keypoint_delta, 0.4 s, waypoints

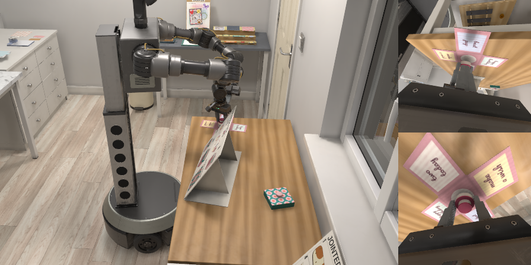R 131 1079 1854, 12 98 15, -79 0 62, 42. L 161 1031 1952, -26 74 -62, 92 0 -39, 0. Camera 1855, 0 53 85, 100 0 0

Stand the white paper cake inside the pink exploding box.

R508516500497501504504501498 L500500500505500498496500502
